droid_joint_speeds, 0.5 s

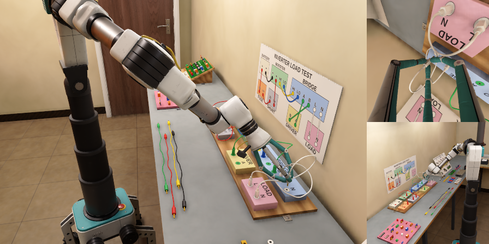R joints 44 73 -89 87 17 -50 -4, 534 -700 92, 40 -56 -73, 52 79 -33, 11, tips 0 -11 198, 13 7 199, -9 6 198. Torso joints 526. Base. Camera -107 -1194 703, 40 79 -47, 89 -46 -2

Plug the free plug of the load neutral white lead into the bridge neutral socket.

[0.00, 0.00, 0.00, -0.01, 0.00, 0.01, 0.00, 1.00, 0.000, 0.000, 0.000, 0.000, 0.000, 0.000, 0.000, 0.000, 0.000, 0.000, 0.000, 0.000, 0.000]
